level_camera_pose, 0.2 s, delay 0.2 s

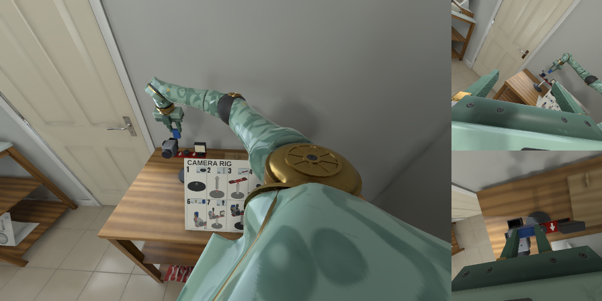R -238 363 621, 1 95 31, 100 1 -6, 31. L -415 302 -154, -27 7 96, 86 -42 28, 110. Base. Head -63 38. Camera 647, 0 62 79, 100 0 0
R441591405501595531600501494031 L396576211473507596586458528110 B500500500 E500500

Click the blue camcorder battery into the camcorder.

R433592410501595530600501494021 E501500
